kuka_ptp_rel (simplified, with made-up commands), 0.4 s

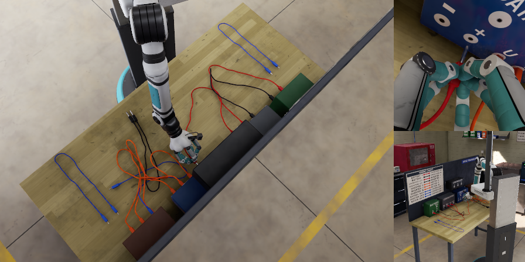R joints 12 73 96 -38 -37 118, 691 -38 54, 68 23 -69, 10 -97 -23, 6, tips 0 -10 141, 7 -3 139, 6 7 141, -3 13 143, -12 -10 143. Torso joints 932. Base. Camera 952 -174 1351, -27 15 -95, 37 93 4

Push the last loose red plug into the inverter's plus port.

PTP_REL {A1 -0.78, A2 0.57, A3 -2.09, A4 -0.69, A5 1.28, A6 1.49}
GRIP(11.8)
SET_thumb({thumb_x 0.0, thumb_y 0.6, thumb_z -1.0})
SET_index({index_x -1.1, index_y 0.5, index_z -1.6})
SET_middle({middle_x -0.5, middle_y -1.1, middle_z -1.5})
SET_ring({ring_x 0.1, ring_y -0.6, ring_z -1.1})
SET_little({little_x 0.6, little_y 0.5, little_z -1.5})
